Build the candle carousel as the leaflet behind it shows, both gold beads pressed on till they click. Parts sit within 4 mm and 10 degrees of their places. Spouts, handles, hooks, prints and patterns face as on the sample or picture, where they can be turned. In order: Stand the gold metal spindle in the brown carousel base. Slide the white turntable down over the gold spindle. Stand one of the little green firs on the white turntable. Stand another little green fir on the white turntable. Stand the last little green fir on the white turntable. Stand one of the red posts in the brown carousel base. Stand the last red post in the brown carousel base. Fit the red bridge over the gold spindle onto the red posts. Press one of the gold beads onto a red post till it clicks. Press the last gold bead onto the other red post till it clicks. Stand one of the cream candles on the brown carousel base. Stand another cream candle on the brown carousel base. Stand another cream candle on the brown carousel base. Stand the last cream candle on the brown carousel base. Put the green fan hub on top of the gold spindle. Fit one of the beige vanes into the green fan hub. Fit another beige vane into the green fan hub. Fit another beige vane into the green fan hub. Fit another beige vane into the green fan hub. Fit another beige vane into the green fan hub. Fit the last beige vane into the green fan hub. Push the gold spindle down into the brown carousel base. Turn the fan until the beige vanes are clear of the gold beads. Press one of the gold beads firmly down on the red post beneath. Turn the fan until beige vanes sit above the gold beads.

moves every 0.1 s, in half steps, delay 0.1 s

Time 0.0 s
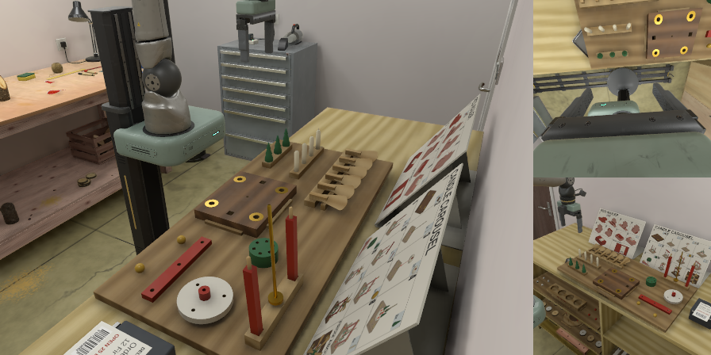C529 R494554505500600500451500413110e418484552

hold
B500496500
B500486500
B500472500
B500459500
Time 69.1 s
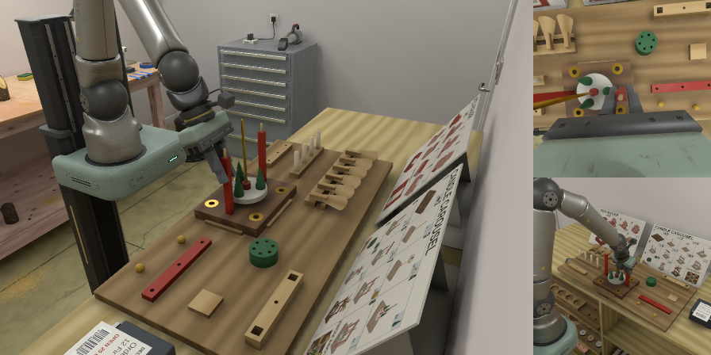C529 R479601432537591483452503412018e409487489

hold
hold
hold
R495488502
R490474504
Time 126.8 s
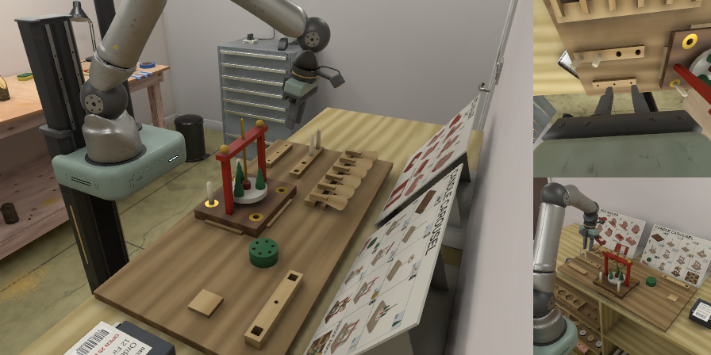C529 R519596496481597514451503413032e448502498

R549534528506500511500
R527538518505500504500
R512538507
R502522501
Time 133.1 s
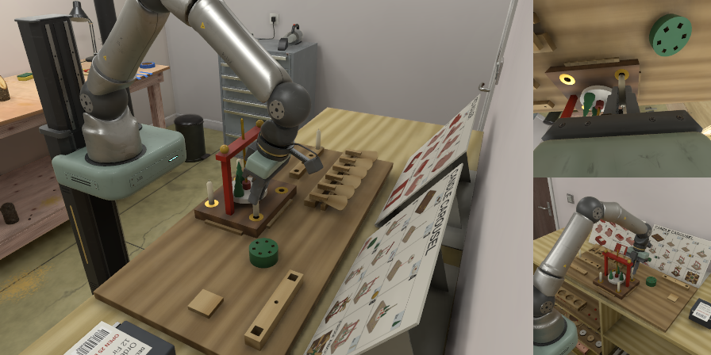C529 R493612428472594519451503413011e448511467

R501510498
R500510500
R500512500
R500514500
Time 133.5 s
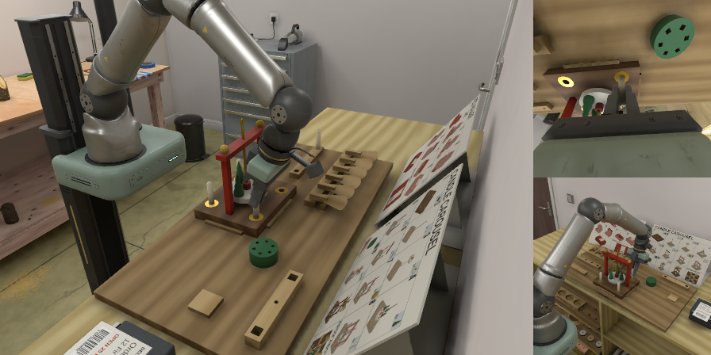C529 R493614428471594519451503413011e449513466

R500516500
R501516503
R501518503
R501520503
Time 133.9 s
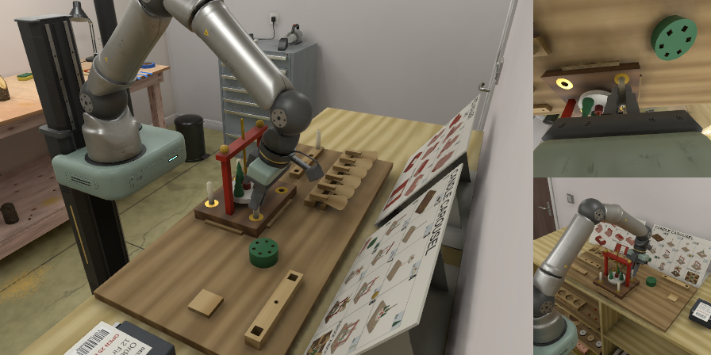C529 R493615428471594519451503413011e450513466

R499520502
R500516500
hold
hold
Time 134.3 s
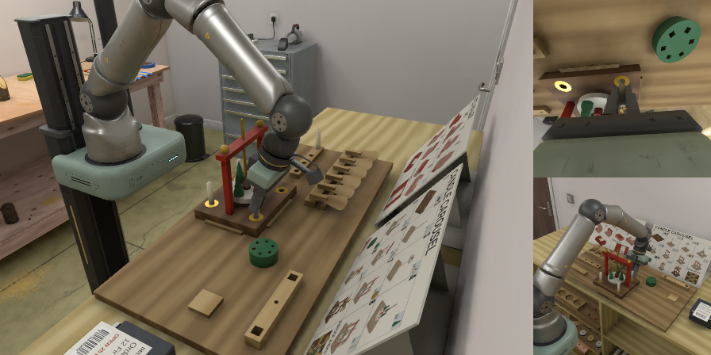C529 R493617428471594519451503413011e450514465

R502506501
R500502500500500500513
R500500500
hold
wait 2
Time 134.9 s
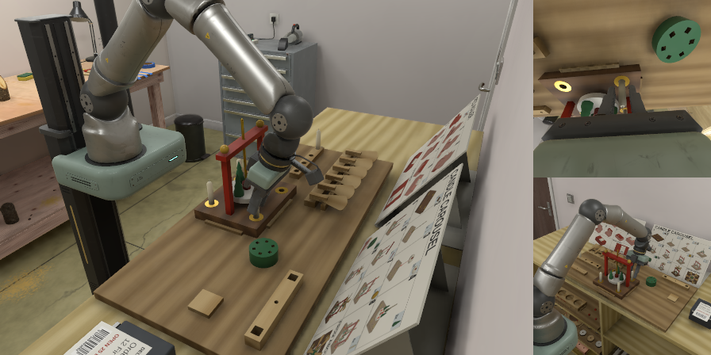C529 R493617428471594519451503413024e450514465

hold
R500476500
R501452503
R506438513
R515438528
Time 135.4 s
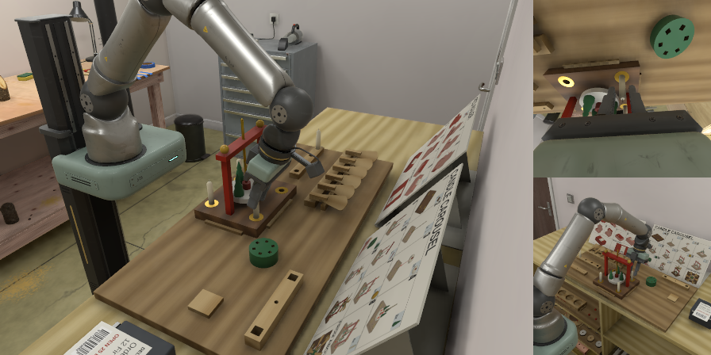C529 R493612428471594519451503413024e449512467

R528450554
R541466579500500500508
R549478593
R550484596
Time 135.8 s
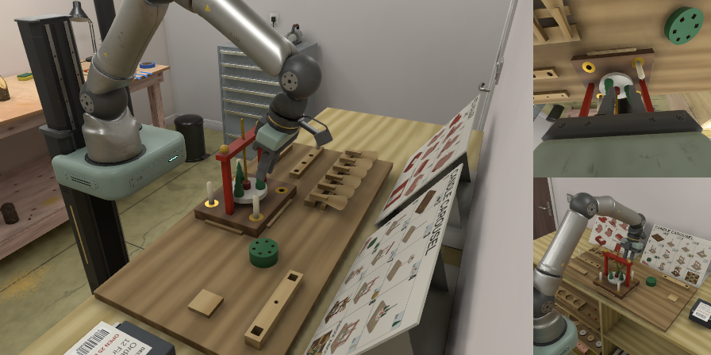C529 R498601439471594519451503413030e447507473

R549488597
R549490597
R549492597501500498500
R549494597
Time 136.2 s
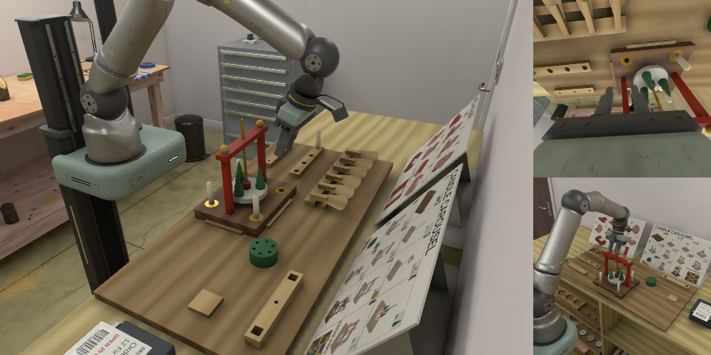C529 R509598461471594519451503413032e450506482

R550494596
R549494597
R549496597
R549498597
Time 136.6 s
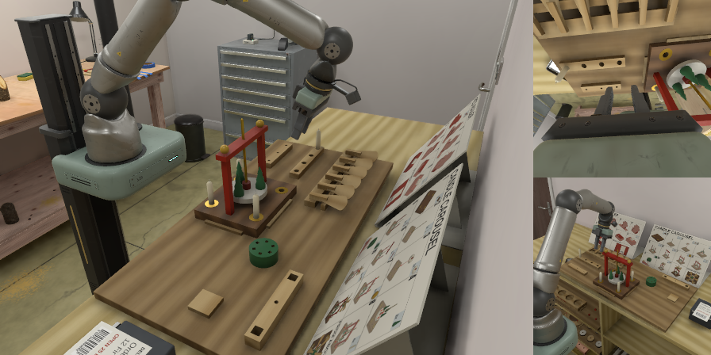C529 R520596482471594519451503413032e455508490

R549502597
R548506595
R544518584
R535530568
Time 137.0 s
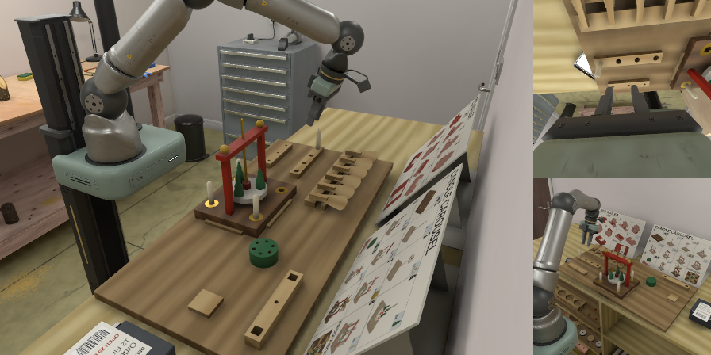C529 R531596504471594519451503413032e462513497

R521538543
R510540517
R503526503
hold
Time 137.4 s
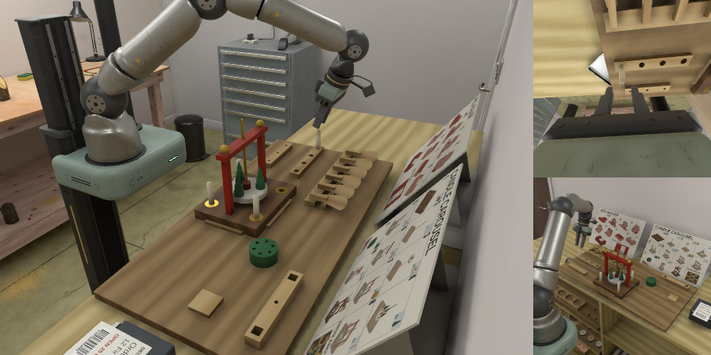C529 R536604514471594519451503413032e468520501

hold
hold
hold
hold
R500512500
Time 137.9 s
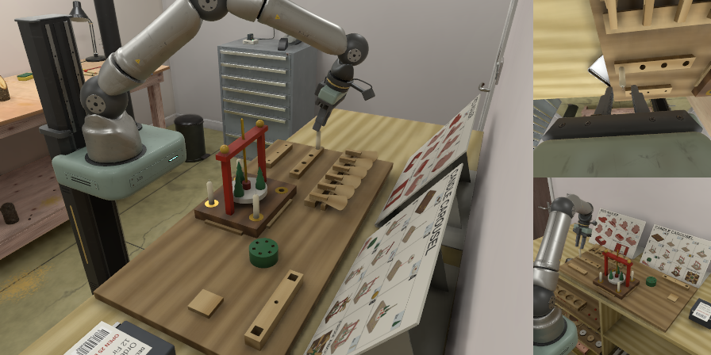C529 R536605514472594519451503413032e468520501

R500526500498500499500
R500538500
R500542500
R501536498
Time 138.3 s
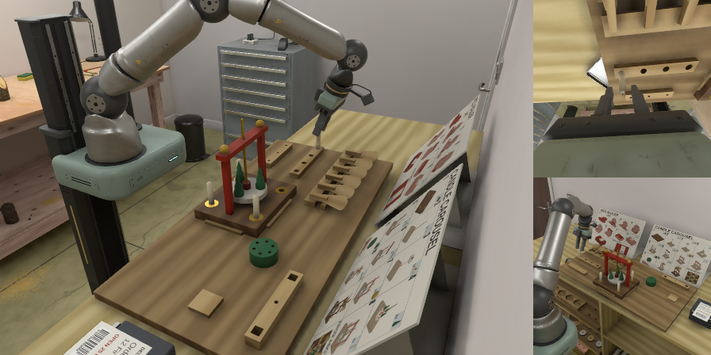C529 R536610514472594519451503413032e469521502

R501524498
R500512500
hold
hold
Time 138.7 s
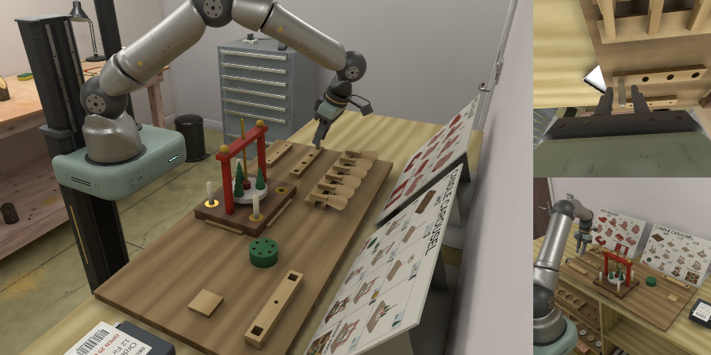C529 R536616514472594519451503413032e470523501

R500500500500500500468
hold
hold
hold
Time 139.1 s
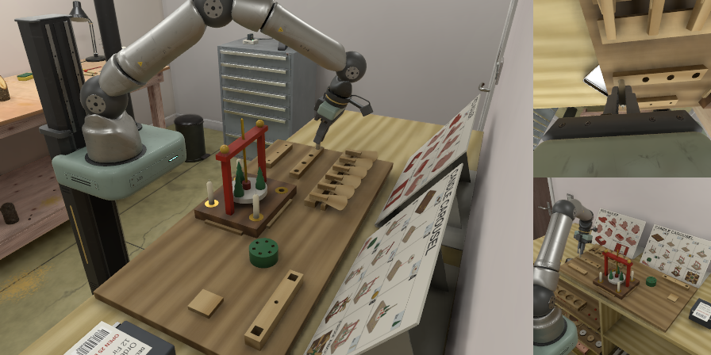C529 R536616514472594519451503413011e470523501

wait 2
R500478500
R499456497
R493442486
R487446473
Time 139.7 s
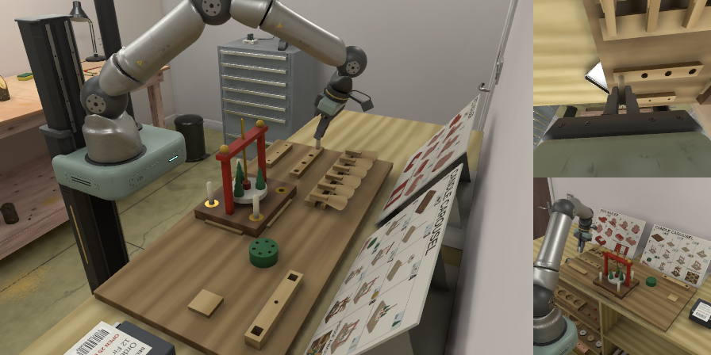C529 R536613514472594519451503413011e469522501

R475458449
R463474427
R455484413
R456490411e470472473
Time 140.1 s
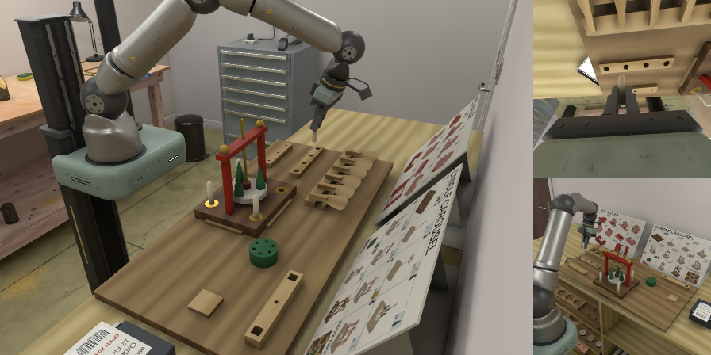C529 R531602503472594519451503413011e463515497

R457496409500500500500e472478474
R455498409
R454500406
R455500409
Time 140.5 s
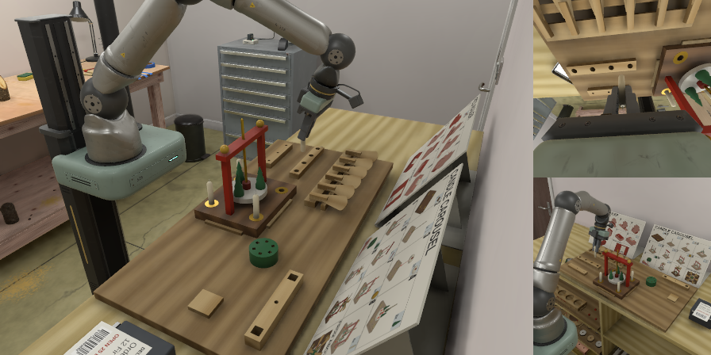C529 R521601483472594519451503413011e456509490

R457506409
R458512412
R463522425
R472530441
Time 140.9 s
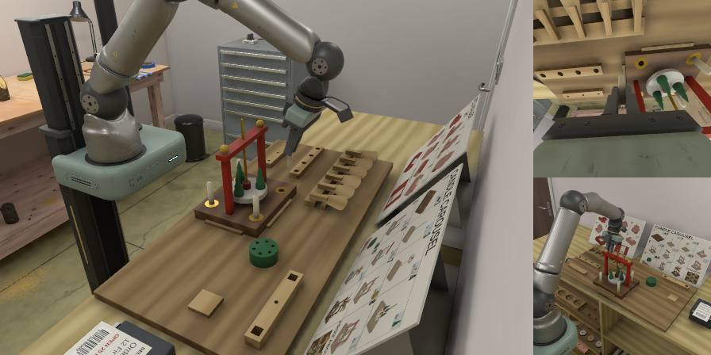C529 R511602463472594519451503413011e452508483

R484536465
R493536486
R499524497
hold
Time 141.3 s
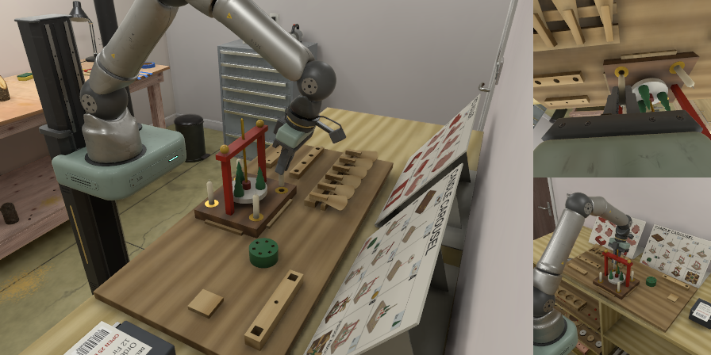C529 R507609454472594519451503413011e453510478

hold
hold
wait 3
R500502500
R500506500
